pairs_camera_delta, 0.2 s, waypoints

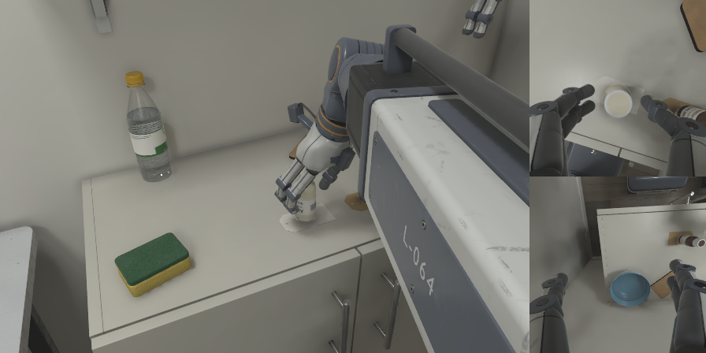R 398 -253 665, 5 83 55, -93 25 -28, 126, tips 0 -75 146, 12 74 147, -12 74 147. L 71 25 672, -17 62 77, 79 -38 48, 59, tips 0 39 146, 12 -37 147, -12 -38 147. Camera 458, -5 -83 -56

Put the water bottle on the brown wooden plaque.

R: position x=+0 y=+0 z=+1 | L: position x=-45 y=-41 z=-14 rotation rx=+8.2 ry=-5.5 rz=+4.7 grip=+40 thumb thumb_x=+0 thumb_y=+20 thumb_z=+0 index index_x=+0 index_y=-20 index_z=+0 middle middle_x=+0 middle_y=-19 middle_z=+0
